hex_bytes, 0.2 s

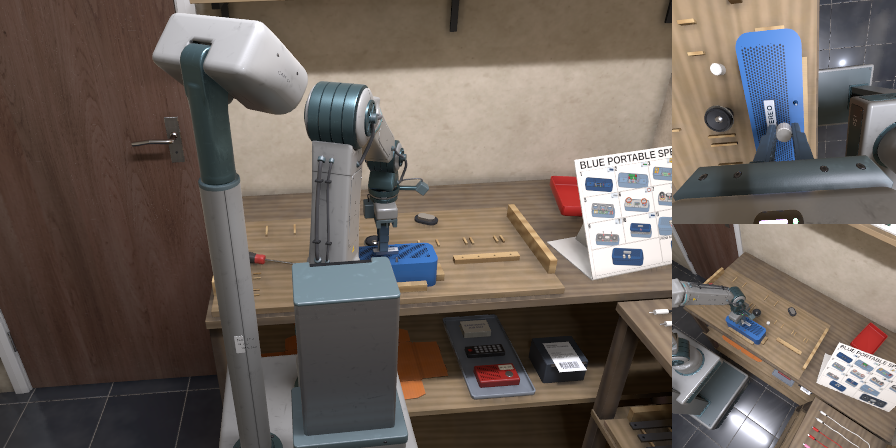R 94 690 1124, 0 100 0, 8 0 -100, 21. Base. Camera 820, -1 49 87, 100 2 0

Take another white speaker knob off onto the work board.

8B65FA7F3800800800FFF800800800
